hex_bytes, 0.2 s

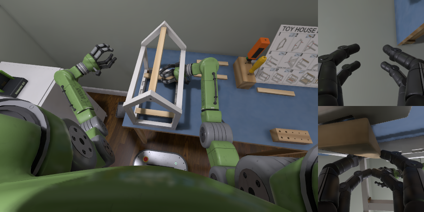R 22 575 483, -81 53 27, -36 -7 -93, 23, tips 18 -17 146, 18 22 146, -18 6 142, -18 -4 142. L -261 493 560, 74 0 67, 0 100 0, 40, tips 18 28 146, 18 -28 146, -18 -28 147, -18 28 147. Base. Camera 644, 0 90 44, 100 0 0

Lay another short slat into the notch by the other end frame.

7FA7EF80A7DE7FF7ECEEE800800800800800800800800800800800800800800800800800800AE7800800800800800800800800800800800800800800800
